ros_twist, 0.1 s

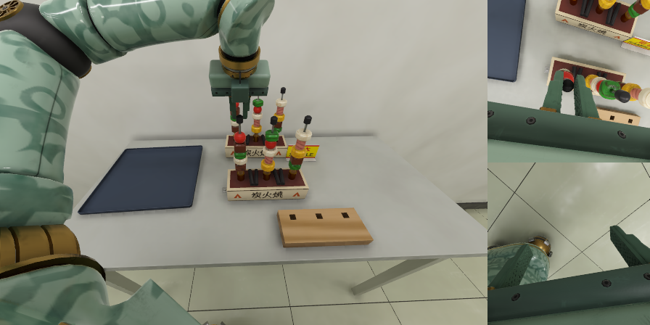R 368 -434 597, 0 0 -100, 0 -100 0, 110. L 511 242 1098, 33 22 -92, 53 -85 -1, 16. Base. Head 30 42. Camera 183 42 1277, 64 37 -67, 50 -87 0

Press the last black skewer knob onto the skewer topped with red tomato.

right_twist: {linear: {x: 0.000, y: 0.000, z: 0.000}, angular: {x: 0.00, y: 0.00, z: 0.00}}
right_gripper: {position: 0.110}
left_twist: {linear: {x: 0.000, y: 0.000, z: 0.000}, angular: {x: 0.00, y: 0.00, z: 0.00}}
left_gripper: {position: 0.000}
cmd_vel: {linear: {x: 0.000, y: 0.000}, angular: {z: 0.00}}
head: {pan: 0.00, tilt: 0.00}
